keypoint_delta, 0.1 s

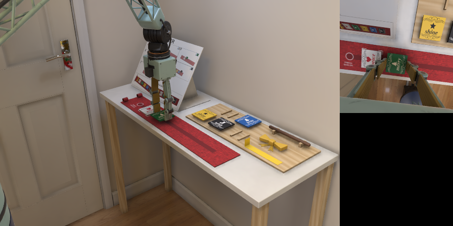R -61 659 1354, 0 100 0, 57 0 -82, 75. Base. Camera 699, -2 44 90, 100 4 0

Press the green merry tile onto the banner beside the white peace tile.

R499508500507500493497500507 B500500500
